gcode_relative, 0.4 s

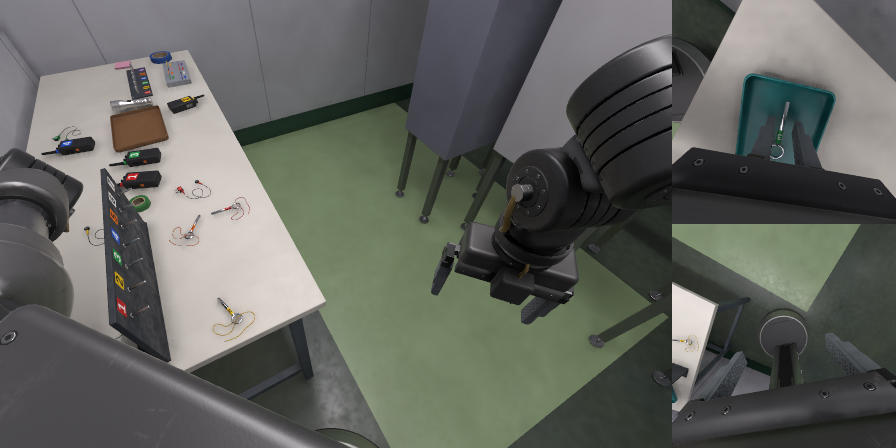R 376 -91 352, 0 0 -100, 0 -100 0, 110. L 70 682 31, -8 3 -100, 31 95 0, 25. Base. Camera 122 28 743, 60 23 -76, 35 -94 0

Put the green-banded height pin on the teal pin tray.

T2 G91 G1 X0.4 Y-0.1 Z69.8 A-0.4 B-0.1 C0.0 S79.3
